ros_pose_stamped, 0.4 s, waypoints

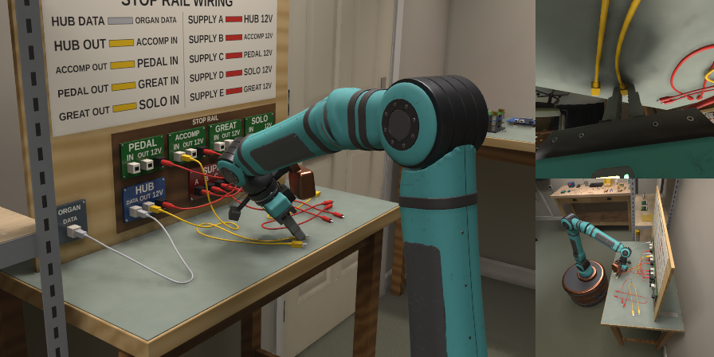R 533 -391 876, -38 -47 -80, 78 -63 0, 12. Base. Camera -80 788 1374, 49 -83 -27, -86 -51 1
pose: {position: {x: 0.5331, y: -0.3909, z: 0.8760}, orientation: {x: 0.856, y: 0.407, z: -0.287, w: 0.138}}
gripper: {position: 0.0121}
base: {forward: 0.0000, left: 0.0000, turn_left: 0.000}

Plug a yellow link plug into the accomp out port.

pose: {position: {x: 0.5340, y: -0.3904, z: 0.8966}, orientation: {x: 0.854, y: 0.411, z: -0.287, w: 0.138}}
gripper: {position: 0.0011}
